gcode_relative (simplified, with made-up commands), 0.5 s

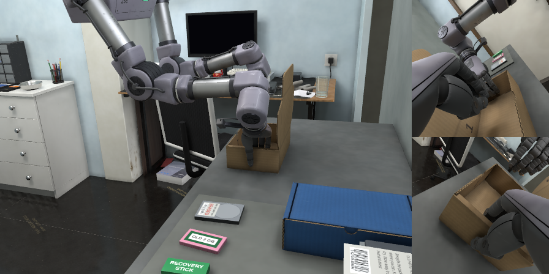R 484 -119 872, -1 5 -100, -19 98 5, 3, tips 15 37 124, 21 56 126, 5 55 125, -11 52 122, -29 51 109. L 443 32 958, 10 -46 -88, -19 86 -47, 0, tips 15 -45 122, 21 -55 125, 5 -50 125, -11 -51 122, -29 -52 109. Base. Camera 744 -1039 1297, -37 86 -34, 92 38 -5

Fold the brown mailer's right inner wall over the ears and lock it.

T1 G91 G1 X0.0 Y0.0 Z0.0 A0.0 B0.0 C0.0 S0.0
M100 (base) 3.5 -60.6 0.5
